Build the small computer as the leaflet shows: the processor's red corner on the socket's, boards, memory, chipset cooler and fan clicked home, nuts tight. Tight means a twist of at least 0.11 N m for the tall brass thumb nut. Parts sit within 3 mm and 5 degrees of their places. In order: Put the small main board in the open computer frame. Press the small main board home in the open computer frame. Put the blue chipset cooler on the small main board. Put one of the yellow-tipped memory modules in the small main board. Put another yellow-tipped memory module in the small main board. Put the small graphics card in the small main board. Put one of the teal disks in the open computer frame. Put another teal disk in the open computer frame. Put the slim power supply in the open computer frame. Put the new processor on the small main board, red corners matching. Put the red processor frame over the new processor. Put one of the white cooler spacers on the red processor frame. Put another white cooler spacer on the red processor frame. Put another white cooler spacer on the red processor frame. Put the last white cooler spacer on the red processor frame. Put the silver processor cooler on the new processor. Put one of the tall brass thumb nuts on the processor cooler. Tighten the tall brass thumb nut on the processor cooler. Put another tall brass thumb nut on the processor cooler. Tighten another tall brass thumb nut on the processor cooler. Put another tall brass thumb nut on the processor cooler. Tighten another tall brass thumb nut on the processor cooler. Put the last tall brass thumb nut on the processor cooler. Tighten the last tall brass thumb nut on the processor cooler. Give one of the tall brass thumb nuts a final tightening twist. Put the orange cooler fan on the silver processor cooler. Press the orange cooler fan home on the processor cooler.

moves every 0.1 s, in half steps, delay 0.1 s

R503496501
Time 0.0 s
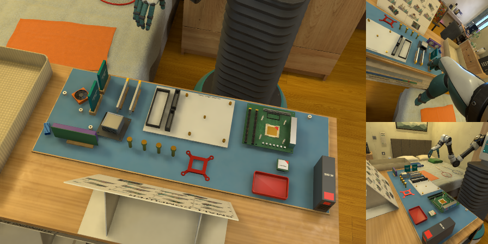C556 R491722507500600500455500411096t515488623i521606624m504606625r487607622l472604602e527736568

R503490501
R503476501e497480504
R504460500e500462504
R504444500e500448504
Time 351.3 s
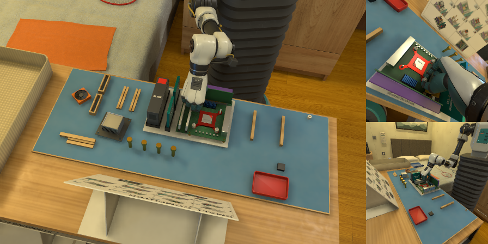C556 R530763444504599515480516403002t515535625i516559625m507544570r490541563l479539556e534732537

Rt500502500
Rt499500500i500500499
Rt500498500i500502500
Rt500498500
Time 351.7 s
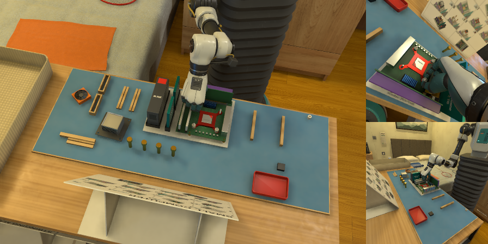C556 R530763444504599515480516403003t515534625i516560625m507544570r490541563l479539556e534732537

hold
hold
hold
hold
R503490501
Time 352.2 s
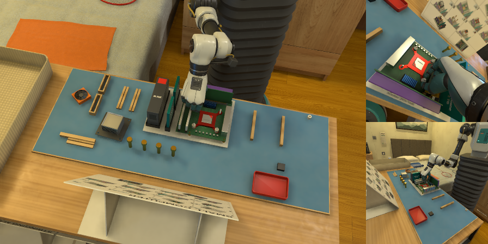C556 R530763444504599515480516403005t515532625i516561625m507544570r490541563l479539556e534732537

R503478501
R503468501t500499500m500500501r500500501l500500501
R503470501m500500502r500500502l500500502
R503478501
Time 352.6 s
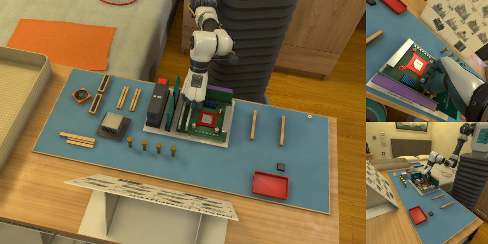C556 R530759444504599515480516403006t515532625i516561625m507544571r490541564l479539557e534732536

R502484499m500500502r500500502l500500502
Rm500500502r500499501
Rr500499501
R503496501m499500502
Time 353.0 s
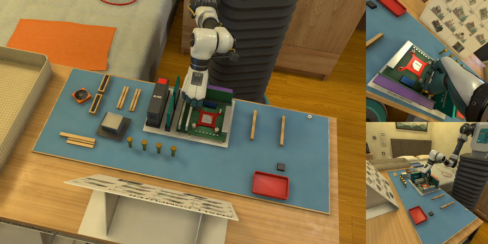C556 R530757444504599516480516403006t515532625i516561625m506543574r491540566l478539559e534731535

hold
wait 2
R516476497500488500500t500495500i499505500
R533458495498476501500
R544458492496466500500
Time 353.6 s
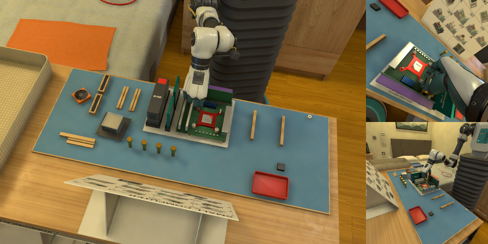C556 R533753443503599515488516402011t515528625i515564625m506544575r491540566l478539559e536731533

R551476492496462500500
R553488491496460500500
R553494491496460500500i500501500
R553498491496460500500
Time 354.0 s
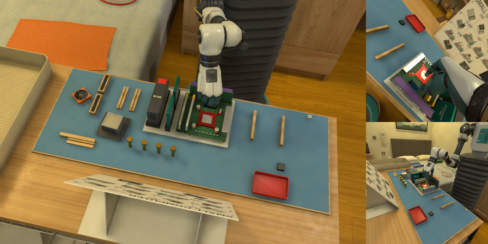C556 R543750441499599513515513402013t515527625i515566625m506544575r491540566l478539559e542730531

R553500491496460500500
R553502491496460500500
R553504491495460498500
R553504491495460498500
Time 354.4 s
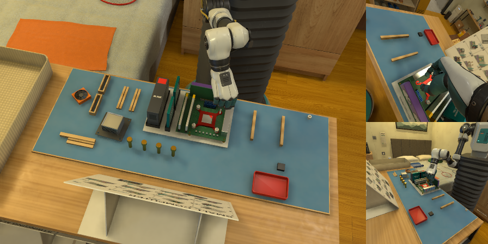C556 R553751439496600509542510410013t515527625i515566625m506544575r491540566l478539559e547729529

R551506492497460497500
R551508492497460497500
R551508492497460497500
R553508491497460497500
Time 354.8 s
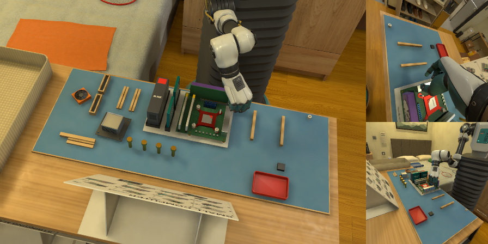C556 R563754437496600506566507426013t515527625i515566625m506544575r491540566l478539559e551727525

R553508491496460495500
R551510492496460495500
R549510492496460495500
R551512492497460497500
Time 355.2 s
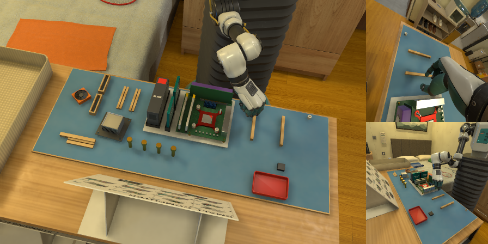C556 R574756435498600502585503448013t515527625i515566625m506544575r491540566l478539559e554724520

R549512492497462497500
R541508494498468496500
R531504496498478496500
R517500499499488498500
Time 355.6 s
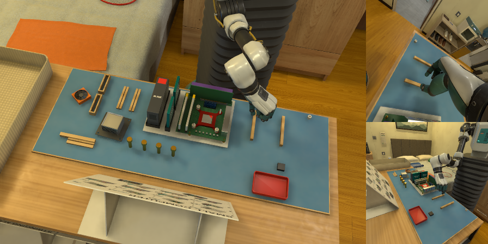C556 R583759433500600500595500469013t515527625i515566625m506544575r491540566l478539559e557721515

R507498501
hold
hold
B500500504
B500500516
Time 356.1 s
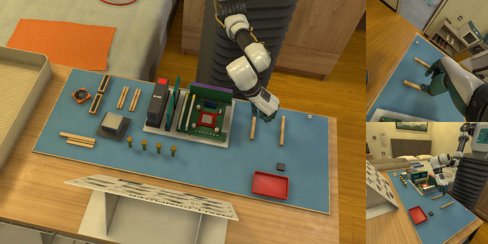C556 R583759433500600500596500471013t515527625i515566625m506544575r491540566l478539559e557720514

B500500533
B500500548
B500500560
B500500566
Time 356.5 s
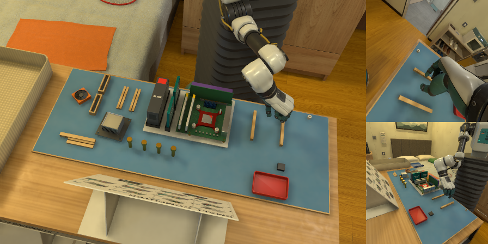C556 R601759434500600500599500483013t515527625i515566625m506544575r491540566l478539559e565720511

B500500567
B500500561
B499499553
B499499538
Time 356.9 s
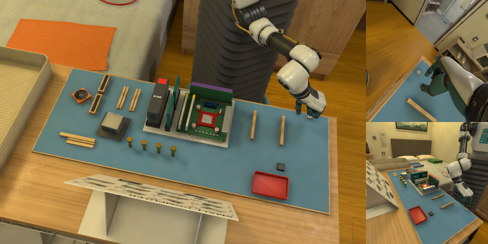C556 R625759439500600500600500502013t515527625i515566625m506544575r491540566l478539559e575720509

B500500522
hold
hold
hold
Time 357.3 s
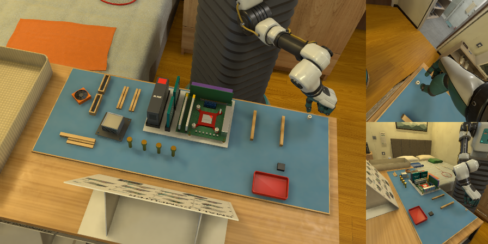C556 R630759440500600500600500505013t515527625i515566625m506544575r491540566l478539559e577720508

hold
R502508504
R504518504
R504518504
R502508502
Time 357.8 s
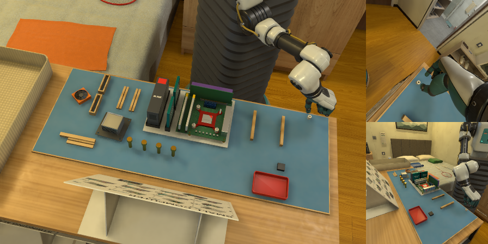C556 R630761441500600500600500505013t515527625i515566625m506544575r491540566l478539559e577720508

R500502502
hold
hold
hold
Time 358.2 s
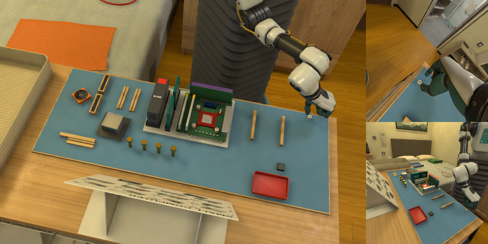C556 R630762440500600500600500505013t515527625i515566625m506544575r491540566l478539559e577721509

hold
R496514504
R494528506498498498500
R494532506
R498520504
